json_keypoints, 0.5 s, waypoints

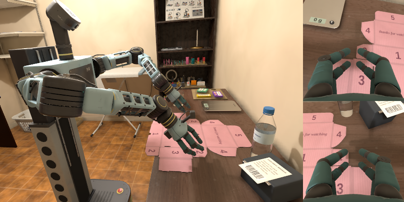R 627 -182 867, 66 1 -75, 0 -100 -1, 24, tips 19 -20 131, 19 20 131, -19 20 131, -19 -21 131. L 600 185 868, 65 2 -76, 11 -99 7, 15, tips 19 17 130, 19 -15 130, -19 -14 129, -19 15 130. Base. Camera 566 -741 1270, -16 92 -36, 99 15 -7
{"right": {"points": [546.8, -182.8, 956.9, 626.5, -160.0, 867.3, 626.5, -204.3, 867.0], "thumb": [18.6, -20.3, 131.0], "index": [18.6, 20.2, 131.2], "middle": [-18.6, 19.8, 131.0], "ring": [-18.6, -20.5, 131.1]}, "left": {"points": [522.0, 183.0, 959.2, 602.2, 167.6, 869.5, 598.3, 202.3, 866.9], "thumb": [18.6, 16.6, 129.6], "index": [18.6, -14.6, 129.5], "middle": [-18.6, -14.5, 129.4], "ring": [-18.6, 14.9, 129.6]}, "base": [0.0, 0.0, 0.000]}

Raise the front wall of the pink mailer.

{"right": {"points": [570.0, -132.4, 979.5, 631.9, -102.7, 878.3, 632.8, -148.9, 875.9], "thumb": [18.6, -20.5, 131.1], "index": [18.6, 20.5, 131.3], "middle": [-18.6, 21.5, 131.1], "ring": [-18.6, -21.5, 131.1]}, "left": {"points": [439.3, 141.6, 991.6, 499.8, 134.0, 887.6, 485.3, 151.7, 880.6], "thumb": [18.6, 9.9, 128.2], "index": [18.6, -4.8, 126.5], "middle": [-18.6, -5.2, 126.9], "ring": [-18.6, 4.9, 126.6]}, "base": [0.2, -0.2, 0.000]}
